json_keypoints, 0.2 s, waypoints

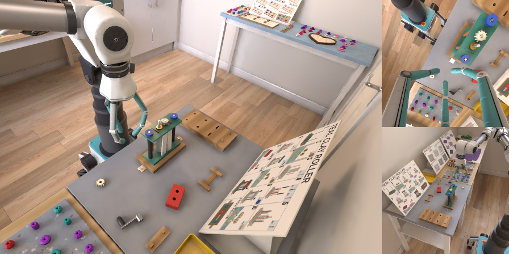R 443 -205 170, 0 0 -100, 100 1 0, 34, tips 0 -23 199, 20 12 199, -20 11 199. Base. Camera 835 -450 637, -41 60 -69, 76 64 10
{"arm": {"points": [443.7, -204.8, 289.9, 416.6, -204.9, 170.0, 470.3, -204.3, 169.9], "thumb": [0.0, -23.4, 199.2], "index": [19.7, 11.7, 199.3], "middle": [-20.4, 11.3, 199.4]}, "base": [0.0, 0.0, 0.000]}

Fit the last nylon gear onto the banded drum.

{"arm": {"points": [432.5, -258.8, 250.7, 405.7, -255.9, 130.8, 458.8, -260.8, 130.6], "thumb": [0.0, -22.8, 199.1], "index": [19.8, 11.8, 199.3], "middle": [-20.1, 11.3, 199.4]}, "base": [0.0, 0.1, 0.000]}
